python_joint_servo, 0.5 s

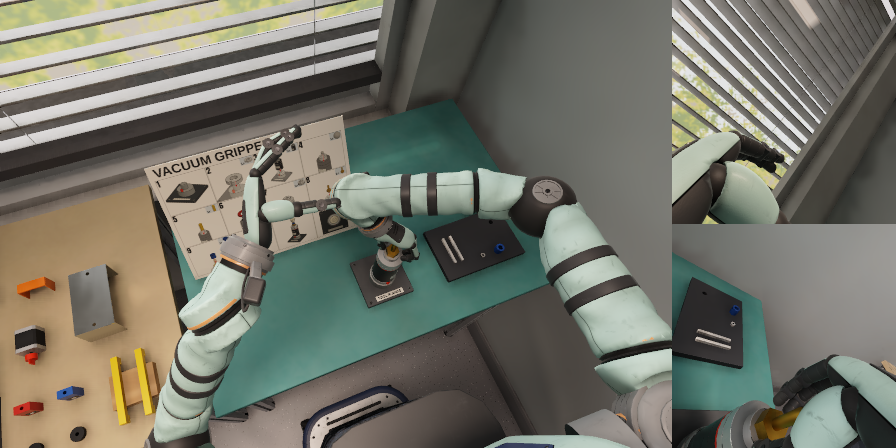R joints 84 29 -88 75 154 -140 -112, 433 -124 177, -1 1 -100, -65 -76 0, 33, tips 13 16 105, 18 62 105, 4 63 105. L joints 38 25 -10 129 49 -49 107, 447 45 539, 15 -98 12, -93 -18 -31, 81, tips 13 10 103, 18 -89 104, 3 -89 105. Torso joints 377. Base. Camera 182 134 953, 40 -19 -90, -35 -93 4
right.servo_j([1.463, 0.499, -1.540, 1.317, 2.683, -2.449, -1.963])
right.gripper.move(0.033)
right.move_thumb(0.013, 0.016, 0.105)
right.move_index(0.018, 0.062, 0.105)
right.move_middle(0.004, 0.063, 0.105)
left.servo_j([0.656, 0.433, -0.183, 2.247, 0.851, -0.851, 1.862])
left.gripper.move(0.081)
left.move_thumb(0.013, 0.010, 0.103)
left.move_index(0.018, -0.089, 0.104)
left.move_middle(0.003, -0.089, 0.105)
torso.move(0.377)
base.move(0.000, 0.000, 0.000)

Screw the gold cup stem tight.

right.servo_j([1.464, 0.500, -1.540, 1.317, 2.682, -2.447, -1.960])
right.gripper.move(0.020)
right.move_thumb(0.013, 0.021, 0.104)
right.move_index(0.018, 0.054, 0.105)
right.move_middle(0.004, 0.055, 0.105)
left.servo_j([0.657, 0.432, -0.183, 2.248, 0.850, -0.852, 1.863])
